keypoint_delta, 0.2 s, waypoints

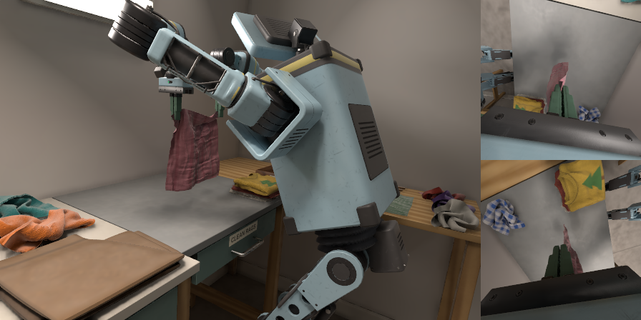R -76 61 1192, 0 100 -1, 76 -1 -65, 2. L -205 68 1008, 2 100 3, -82 0 58, 2. Base. Camera 1192, 1 19 98, 100 -7 0

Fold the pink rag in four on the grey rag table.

R500501501496501501505501498 L502495502493500497501500492 B500500500
